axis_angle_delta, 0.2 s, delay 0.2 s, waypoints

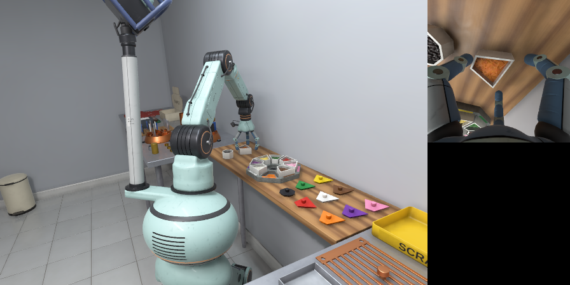R 523 -49 39, 1 0 -100, 64 -77 0, 99, tips 0 -58 147, 50 29 147, -50 29 147. Camera -854 -420 512, 88 36 -29, 36 -93 -9

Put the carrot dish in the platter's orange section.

position: 0.0 0.0 0.1; rotation: -0.39 0.22 -0.90 0.6; gripper: 8.0; thumb: 0.0 -0.6 0.0; index: -1.6 -0.9 0.0; middle: 1.6 -0.9 0.0
